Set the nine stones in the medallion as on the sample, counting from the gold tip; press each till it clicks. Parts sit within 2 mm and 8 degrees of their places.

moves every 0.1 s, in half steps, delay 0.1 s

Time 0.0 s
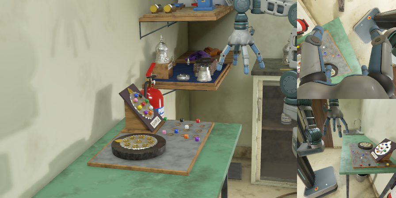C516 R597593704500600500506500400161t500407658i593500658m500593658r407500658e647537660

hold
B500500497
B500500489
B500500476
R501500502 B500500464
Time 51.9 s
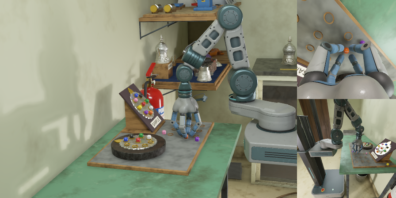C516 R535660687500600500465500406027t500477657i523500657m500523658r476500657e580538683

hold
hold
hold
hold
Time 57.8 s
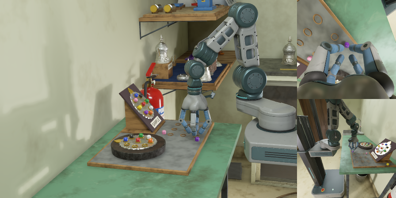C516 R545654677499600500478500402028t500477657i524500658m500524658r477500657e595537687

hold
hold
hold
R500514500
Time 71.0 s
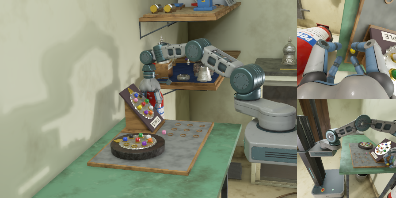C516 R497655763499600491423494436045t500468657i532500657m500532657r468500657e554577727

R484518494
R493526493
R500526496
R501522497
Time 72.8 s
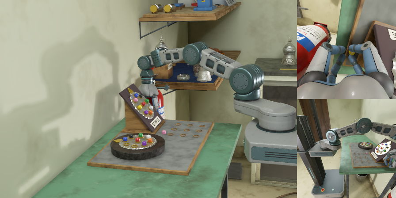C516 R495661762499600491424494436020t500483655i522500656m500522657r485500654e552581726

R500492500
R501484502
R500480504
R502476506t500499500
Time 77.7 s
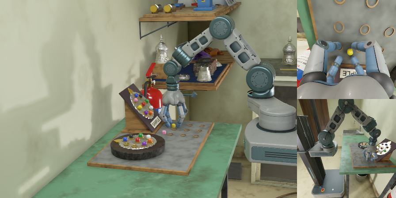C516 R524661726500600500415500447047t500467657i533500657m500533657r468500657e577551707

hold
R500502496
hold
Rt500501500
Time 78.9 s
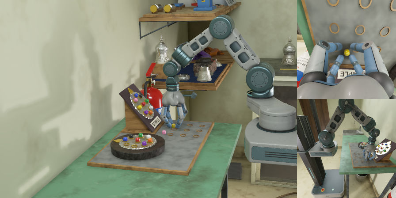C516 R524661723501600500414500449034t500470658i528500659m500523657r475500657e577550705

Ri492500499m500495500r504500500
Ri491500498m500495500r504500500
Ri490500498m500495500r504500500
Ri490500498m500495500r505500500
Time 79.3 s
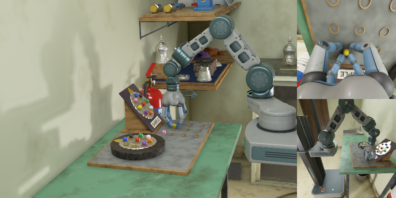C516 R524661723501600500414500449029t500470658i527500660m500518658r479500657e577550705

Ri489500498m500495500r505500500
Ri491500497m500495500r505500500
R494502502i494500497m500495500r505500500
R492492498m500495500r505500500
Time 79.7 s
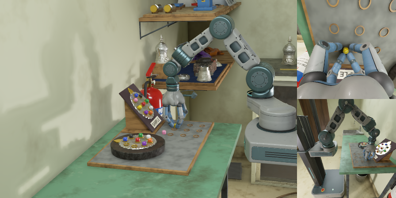C516 R525661723501600499414500449023t500470658i526500660m500512658r485500657e577550705

R487478491m500494500r505500500
R477462472r505500500
R470458450m500495499r506500500
R459464429500500500500t500501500m500497499r505500499
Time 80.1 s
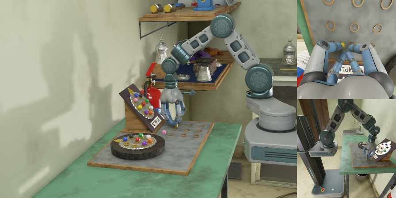C516 R521656719500600500414500449021t500470658i521500658m500510659r488500659e578549704

R451468413t500509497i488500495m500485492r514500492e481498463
R447474403500498500500t500505500i495500500m500496498r506500498
R448480400t500504500
R445486400t500502501i499500502
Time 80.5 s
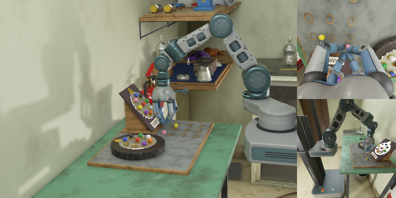C516 R510649698500600500414500448015t500475657i515500657m500510659r489500660e572548693

R445488400t500504500i496500501
R446490402t500504500i495500500
R446490402500498500500t500505500i494500500
R445492400t500504500i493500499m500496498
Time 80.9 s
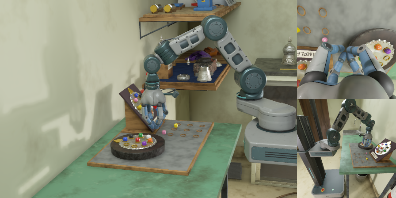C516 R500647680500600500414500448012t500479657i513500658m500510659r489500660e565549686

R445494400t500505500i493500499r505500497
R446494402t500505500m500496498r505500498e451526450
R445496404498498501500t500505500m500496498
R453498416t500505500r504500498
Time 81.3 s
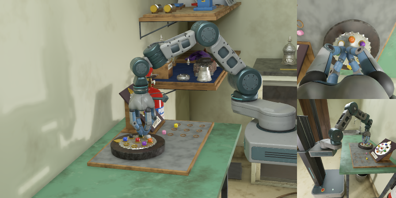C516 R488645659500600500415501448007t500485657i511500660m500511660r489500660e555552675

R463502431t500505500m500496498
R475506454t500506500
R484508472t500506500
Rt500504498i492500496m500493496r507500496
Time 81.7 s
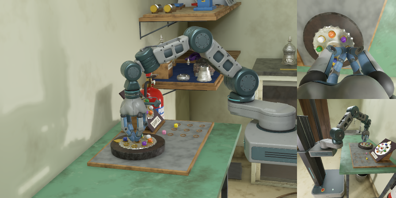C516 R481646646500600500415500447004t500489659i511500660m500511660r488500660e546557666

R498502497t500506497i490500495m500491495r510500495
hold
hold
R500500500t500505497r509500495
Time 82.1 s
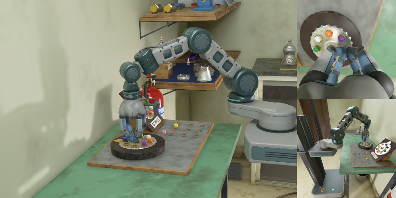C516 R481647645500600500415500447003t500489659i511500659m500511659r489500659e546557666

R503496505t500503497i493500496m500494496r506500496
R511492517t500497499i502500498m500503498r498500498
R520490535t500489499i511500498m500512498r488500498
R531494552t500488500i514500499m500514499r486500499
R541498571
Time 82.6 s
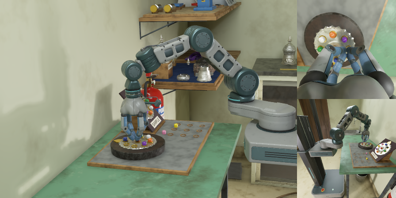C516 R484645650500600500415500447015t500483657i516500658m500517657r484500658e550555670

R551502586t500496500i506500500m500506500r494500500
R555504593m500502500r498500500
R556508595
R556510595m500499500r501500500
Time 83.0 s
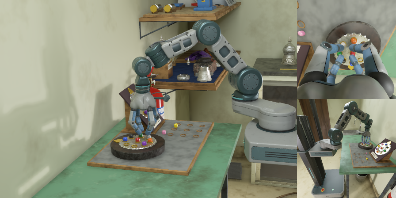C516 R494646668500600500415499447030t500476657i524500658m500525657r475500658e560550680

R556510595
R555510596
R555512593i499500500e545496545
R556512595e543498544
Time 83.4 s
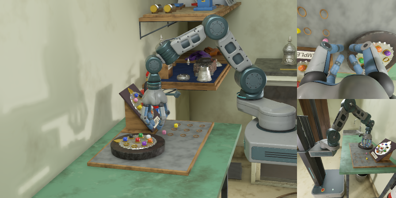C516 R504648685500600500415499447029t500476657i524500658m500524657r476500657e568548688

R556512595e542498542
R553512594
R555516593
R551516586
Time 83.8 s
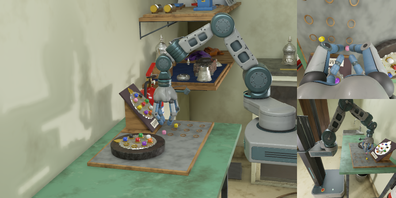C516 R517651708500600499415499447029t500476657i523500658m500524657r476500657e578547699

R544514572
R530512554
R520512535
R512510518
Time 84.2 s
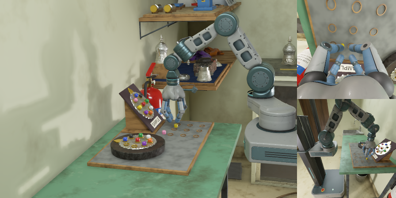C516 R526654722500600499415499447029t500476657i523500658m500524657r476500657e582547704

R504506507
hold
hold
hold
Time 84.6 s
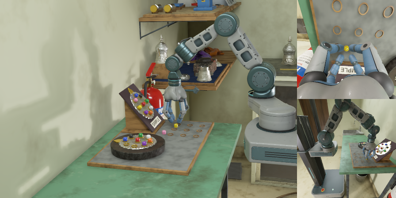C516 R527655723500600500415500447029t500476657i523500658m500524657r476500657e582548704

R500514500
R500530500
R500532500
R500524500
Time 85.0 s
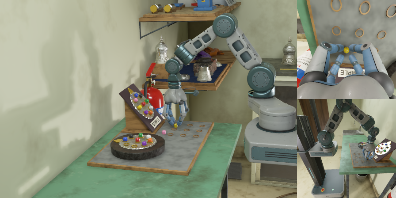C516 R526659723500600500415500447029t500476657i523500658m500524657r476500657e580549705

R500512500
R500504500
hold
hold
R500500500500504500500t500505500i494500500m500495500r505500500
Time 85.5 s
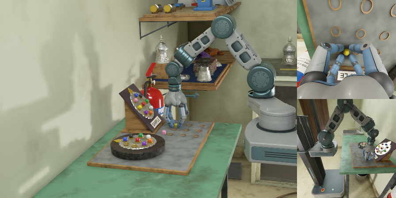C516 R526661723500600500415500447029t500476657i523500658m500524657r476500657e579550705

R500500500500506500500
Rt500505500i494500500m500495500r505500500
Rt500505500i494500500m500495500r505500500
Rt500505500i494500500m500495500r505500500
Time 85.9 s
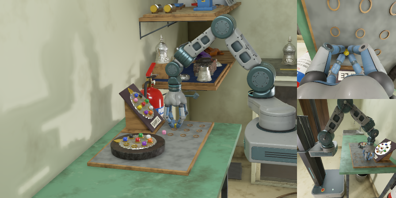C516 R526661723500600500414500449018t500482658i517500658m500518657r481500658e579550705

R499498498t500503500i499500500m500495500r503500500
R497488495t500504498i493500496m500495497r506500497
R493476490t500511493i482500489m500484490r517500490
R483466470t500518489i472500482m500474483r527500483
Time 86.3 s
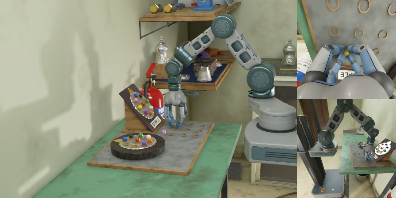C516 R526660723500600500414500449014t500484658i516500658m500517658r483500658e579549705

R470462450t500519489i470500481m500472482r530500481
R456464428i471500481r529500481
R448468412
R443474404500498500500
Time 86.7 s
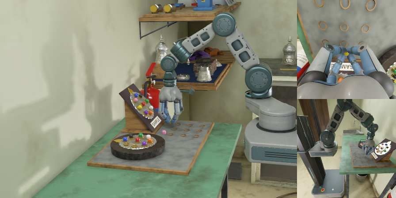C516 R519652711500600500414500449012t500485657i514500657m500516657r484500657e579547700

R442480402e465508461
R442484402
R444488403
R441490400
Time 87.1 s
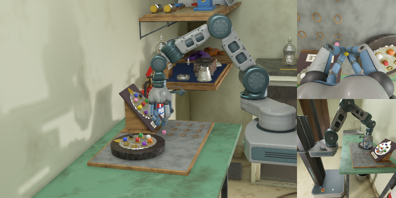C516 R507648690500600500414500448012t500485657i514500657m500516657r484500657e571548691

R441492400500498500500
R442490402
R442492402
R442494402
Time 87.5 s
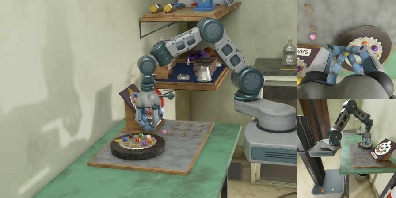C516 R493646667500600500415500448012t500485657i514500657m500516657r484500657e558551678

R443496404
R450500415498498501500
R461502432
R474506455
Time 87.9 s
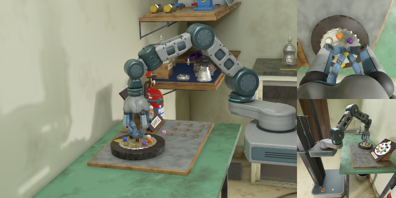C516 R483646649500600500415500447012t500485657i514500657m500516657r484500657e548555668

R483506473
R491506487
Re498508501
hold
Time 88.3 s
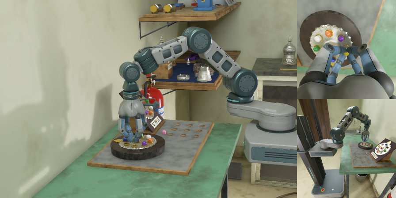C516 R481647645500600500415500447012t500485657i514500657m500516657r484500657e546557665

hold
hold
R501510502
R504518502
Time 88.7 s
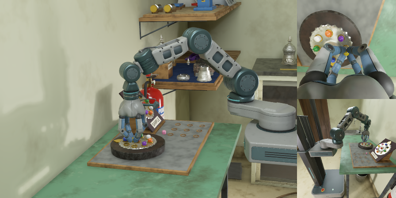C516 R481647645500600500415500447012t500485657i514500657m500516657r484500657e546558666

R504522502
R500518500
R500516500
R500516500
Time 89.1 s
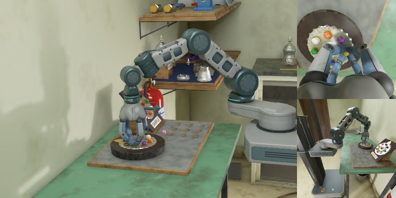C516 R481651646500600500415500447012t500485657i514500657m500516657r484500657e545559666

R500516500
R500518500
R500518500
hold
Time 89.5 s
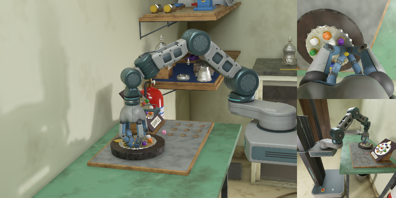C516 R481652646499600499415499447011t500485656i514500657m500515656r484500657e545559665

hold
R502504499t500509495i485500492m500486492r515500492
R503490501t500499500i501500500m500499500r501500500
R504480507t500498500i502500500m500502500r498500500
R511470517t500496500i504500500m500504500r496500500
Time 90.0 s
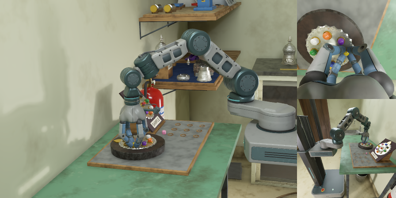C516 R481651646500600500415500447015t500484657i516500658m500517657r482500658e545559666

R522470538500502500500t500494500i507500499m500506499r494500499
R531478559500504500500i507500500m500505500r495500500
R541486578500506500500
R550494592502506499500t500498501m500502501
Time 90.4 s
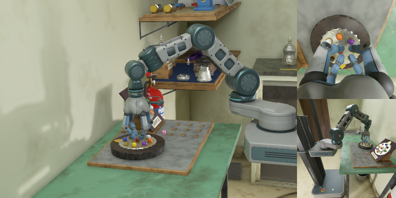C516 R487646657499600500414499449025t500478657i522500657m500522657r477500657e553553673

R553500597501506497500
R553504597499508498500
R553508597500508500500
R553510597500506500500e547494551
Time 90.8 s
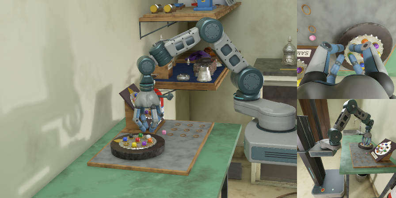C516 R498647678500600500411500454028t500477658i523500657m500523657r477500657e563549684

R552514595500506500500
R551518593502506499500
R544522579502506499500
R533526562
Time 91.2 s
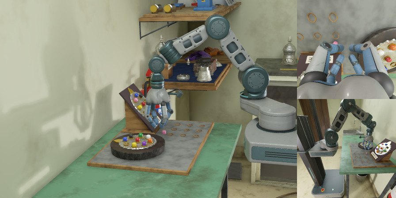C516 R509650696500600500410500457028t500477658i523500657m500523658r477500657e571548693

R520524539500502500500
R510522520
hold
R501506502
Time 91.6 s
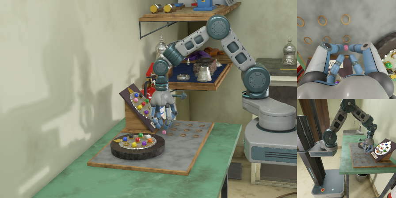C516 R512655702500600500409500458028t500477658i523500657m500523658r477500657e571549695

R500500500
hold
hold
R500516500
R500530500
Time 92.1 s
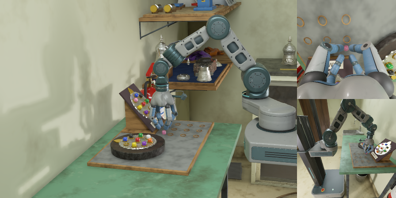C516 R512656702500600500409500458028t500477658i523500657m500523658r477500657e571550695

R500532500
R500524500
R500512500
hold
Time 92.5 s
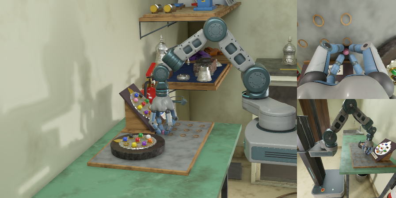C516 R512661702500600500409500458028t500477658i523500657m500523658r477500657e568551696

hold
R500500500500498500500t500505500i495500500m500495500r504500500
R500500500500496500500
R500500500500496500500t500506500m500495500r504500500
Rt500506500i495500500m500495500r504500500
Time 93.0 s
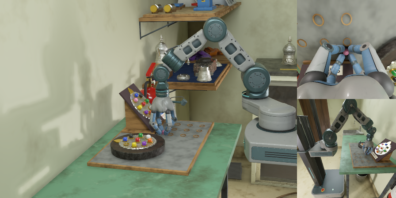C516 R512661702500600500410500457020t500481658i520500657m500520658r480500657e568551696

Rt500506500i495500500m500495500r504500500
R500498500t500501500i495500500m500499500r504500500
R499488498t500502499i499500500m500497499r501500500
R497474492t500510495i489500494m500486493r512500494
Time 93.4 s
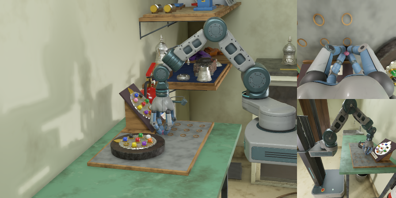C516 R512661702500600500410500456016t500484659i516500658m500518659r482500658e568551696

R488462474500498500500t500517491i478500487m500476486r522500487
R477458453t500521487i471500481m500469480r529500481
R461466428500496500500i473500482
R450472411
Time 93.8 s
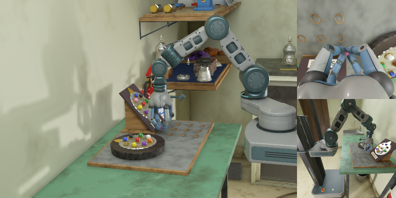C516 R508653695500600500411500455012t500486657i514500657m500516658r484500657e569549693

R438474407499496498500
R431474411499494498500
R425476417500494500500e446522456
R425478417500496500500e443528456
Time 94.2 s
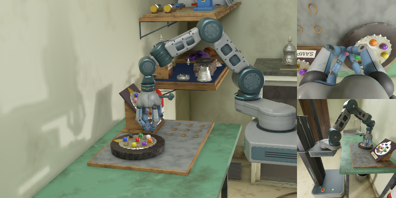C516 R495648676500600500412500452011t500486657i514500657m500516658r484500657e561550684

R424482416500496500500
R423490417501496502500
R433498426501496502500
R449502443498496501500
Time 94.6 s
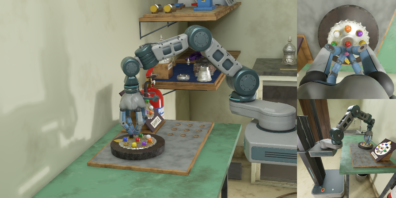C516 R479644659501600500414501449011t500486657i514500657m500516658r484500657e548556673

R467508464
R480514480
R492510491
R496502498501498502500
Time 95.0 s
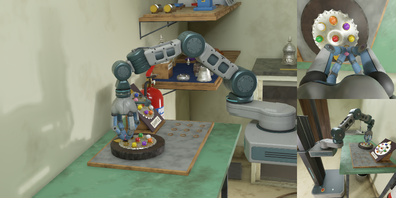C516 R473647651501600500414500448011t500486657i514500657m500516658r484500657e540561667

R500500500
Rt500519489
hold
R501504502
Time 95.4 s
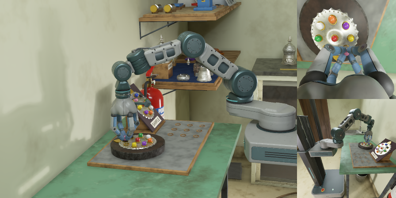C516 R472647651500600500415500447011t500486657i514500657m500516658r484500657e540561667

R502514499
R503520498
R502520499
R501516502
